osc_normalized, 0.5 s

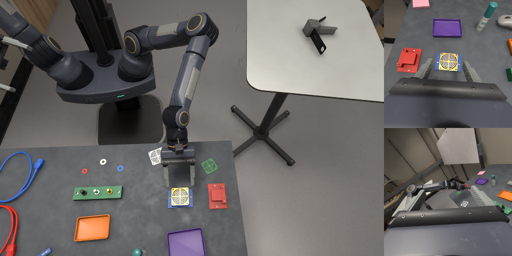R 388 -109 392, 48 87 -7, 78 -47 -41, 110. L 679 278 79, 73 -8 -68, -12 -99 -1, 73. Camera 917 275 847, -50 9 -86, 18 98 0

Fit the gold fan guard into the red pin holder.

[0.001, 0.003, 0.000, 0.000, 0.000, 0.000, -1.00, 0.052, -0.019, -0.098, -0.005, -0.006, -0.005, -0.33]
